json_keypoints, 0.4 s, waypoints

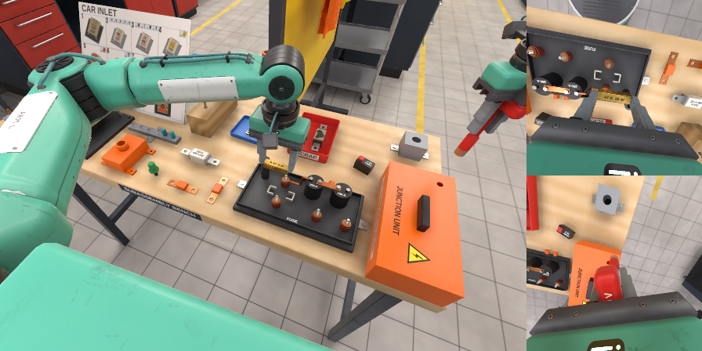R 641 -256 215, 0 -1 -100, 37 -93 0, 21. L 509 122 117, 0 1 -100, 8 100 1, 59. Base. Camera 129 24 540, 60 21 -77, 32 -95 0
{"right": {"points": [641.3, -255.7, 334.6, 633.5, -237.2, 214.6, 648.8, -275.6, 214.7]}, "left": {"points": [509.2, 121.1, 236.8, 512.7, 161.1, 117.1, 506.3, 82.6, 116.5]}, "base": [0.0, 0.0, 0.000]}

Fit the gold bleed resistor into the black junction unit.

{"right": {"points": [642.4, -256.0, 335.9, 638.0, -247.1, 215.9, 645.5, -265.6, 215.9]}, "left": {"points": [495.9, 103.4, 206.7, 498.5, 137.8, 86.7, 493.8, 69.1, 86.7]}, "base": [0.0, 0.1, 0.000]}
